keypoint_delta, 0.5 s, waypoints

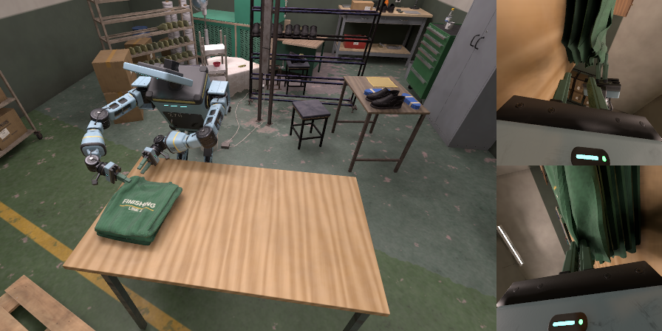R -609 949 978, 90 30 -32, -28 95 12, 5. L -589 979 1103, -36 25 -90, -9 -97 -24, 31. Base. Camera 1045, 1 65 76, 100 -1 0

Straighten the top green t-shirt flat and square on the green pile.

R499496499500501499503493499 L500500500 B500500500
